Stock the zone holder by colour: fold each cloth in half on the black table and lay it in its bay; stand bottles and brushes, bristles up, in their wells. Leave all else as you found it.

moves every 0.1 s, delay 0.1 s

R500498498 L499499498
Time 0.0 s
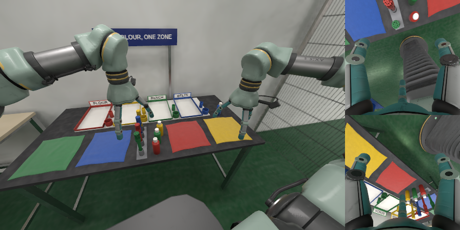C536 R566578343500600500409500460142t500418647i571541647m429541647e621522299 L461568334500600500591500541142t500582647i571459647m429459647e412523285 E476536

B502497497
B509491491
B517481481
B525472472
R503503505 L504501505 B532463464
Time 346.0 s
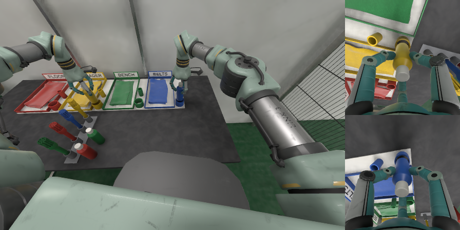C552 R513608379499600500441500419036t500474646i521512646m476514646e549547318 L383608373500600500574500433036t500525646i522487646m476486646e383539303 E508552

R501507496 L501506499
R501507496 L502507499
R501508497 L502507498
R501508497 L501507498
R501509497 L501508498
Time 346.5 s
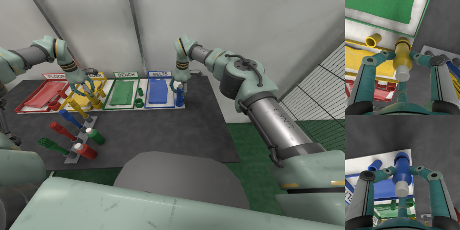C552 R513612379499600500441500419036t500474646i521512646m476514646e549549318 L383612374500600500574500433036t500525646i522487646m476486646e383541303 E508552

R501509497 L501509498
R501510497 L501509498
R501510497 L501509498
R501510496 L501509498
R501509496 L501509498
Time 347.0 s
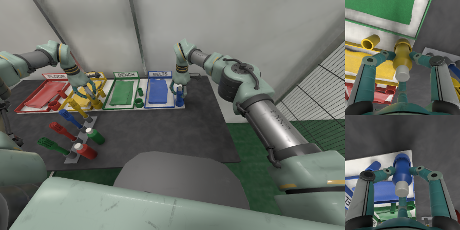C552 R513616379500600500441500419036t500474646i521512646m476514646e549552318 L383616374500600500574500433036t500525646i522487646m476486646e383543303 E508552

R501508496 L501507498
R501506497 L501505498
R501504497 L501503498
Lt500488495m516508493
hold
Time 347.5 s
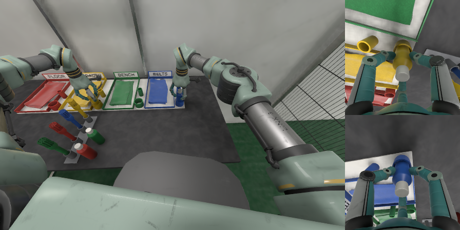C552 R513620379500600500441500419036t500474646i521512646m476514646e548554318 L383620374500600500574500433036t500525646i522487646m476486646e383545304 E508552

hold
Rt500506498i492496497m508494497 L501499499t500494498i492504497m508504497
R501500497t500500501i499500500m501500500 Lt500501500i499500500m500501500
Rt500499500i501501500m499501500 Lt500502500i501499500m499500500
Rt500498500i502502500m498502500 Lt500503500i502499500m498499500
Rt500497499i503502500m497502500 Lt500503500i503498500m497498500
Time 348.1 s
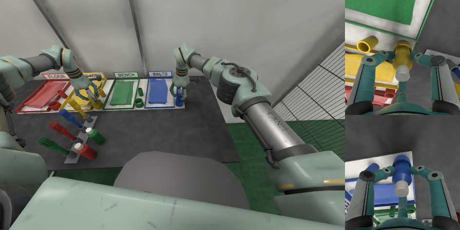C552 R513620379499600500441500419040t500472646i523513646m475515646e548554318 L383620374500600500574500433040t500528646i524486646m475485646e383545304 E508552

Rt500492500i509505500m493504500 Lt500508500i507496500m493496500
Rt500489500i510506500m493504500 L501498498t500510500i509495500m492496500
Rt500492500m494503500
Rt500496500
Li502499500
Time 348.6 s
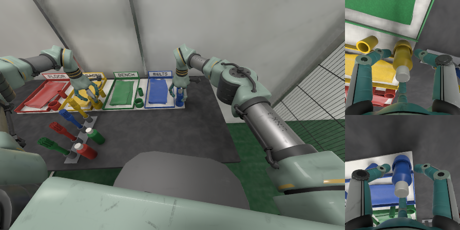C552 R513620379499600500441500419061t500461646i533520646m467519646e548554318 L383620374500600500574500433061t500539646i533481646m467481646e383545304 E508552

R501495497 L501494498
R501488497 L501487498
R501479497 L501479498
R502472497 L501472498
R502468497 L501468498
R502467497 L501466498
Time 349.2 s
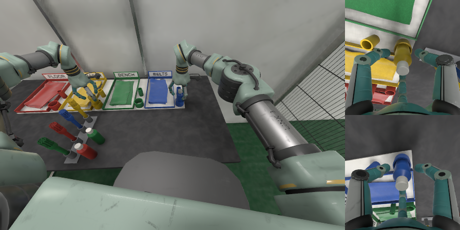C552 R513614379500600500441500419062t500461646i533520646m466519646e549550318 L383614374500600500574500433062t500539646i533481646m466481646e383541303 E508552

R501468497 L501468498
R501472497 L501472498
R501479497 L501479498
hold
hold
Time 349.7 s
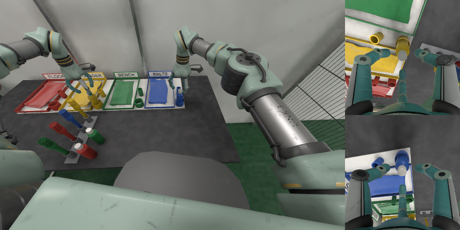C552 R513603379499600500441500419062t500461646i533520646m466519646e549543317 L383603374500600500574500433062t500539646i533481646m466481646e383537302 E508552

hold
hold
R503493495 L510495498500499500500
R504487493 L518492498500497500500t500501500i501500500e505495503
R506481490 L528488496500496500500e505492503
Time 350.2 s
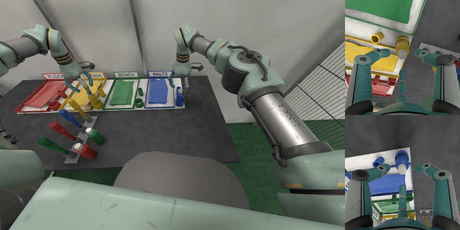C552 R513601379500600500441500419062t500461646i533520646m466519646e550542317 L385602374500600500575500434062t500539646i533481646m466481646e383536302 E508552

R508478488 L532487495500496500500e505491502
R509478487e515491500 L535487493500496500500e505491503
R510479485 L535488491500496500500i501499500m499499500
R511482483 L533490490500496500500
R513484481 L529492488500496500500
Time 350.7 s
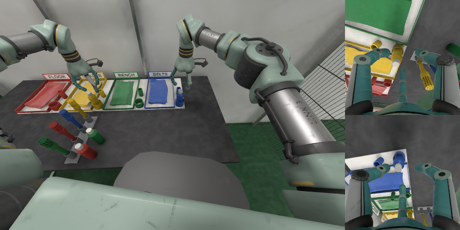C552 R516594375500600500441500419062t500461646i533520646m466519646e559538317 L398598372499600500578501438063t500540646i534480646m466480646e383532302 E508552

R516486478 L525494483500495499500
R519487475 L522496477500495499500t500501500
R523488471 L519497469500495500500
R525488468 L518499461500495500500
R527488465 L518498454500495500500
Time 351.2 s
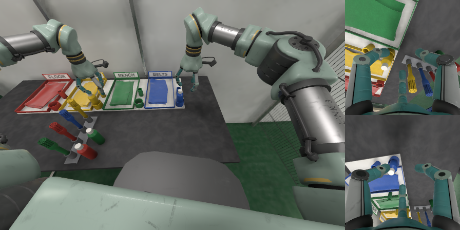C552 R523589365500600501441500419062t500461646i533520646m466519646e574534315 L406597362499600500582500443064t500540646i535480646m465480646e379532297 E508552

R529488464 L517498449500495500500i501500500m499500500
R530489462 L515498446500495500500
R531489461 L514499445500495500500
R531490460 L511499448500495500500
R532490460 L509499451499495499500
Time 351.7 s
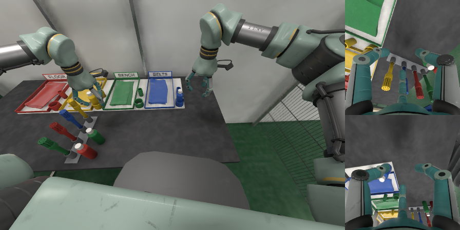C552 R535585351500600501441500419062t500461646i533520646m466519646e592532309 L412598342499600501586501449065t500540646i535480646m465480646e370535285 E508552

R532491461 L505500456499495499500
R531492462 L501502459499496500500
R530493464 L497505461500496500500
R528494465 L494507462
R526494468 L492509464500497500500
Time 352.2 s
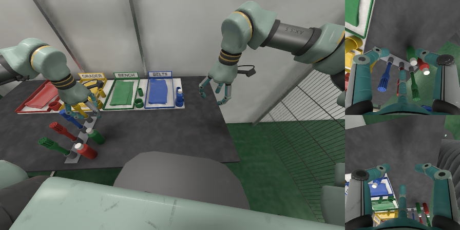C552 R547582336499600501441500419062t500461646i533520646m466519646e607531300 L412599326500600501589501455065t500540646i535480646m465480646e364541274 E508552

R524495470 L491510466499497500500
R521496474 L491509472499496500500
R518498478 L492508478
R512498485 L495504486500497500500
hold
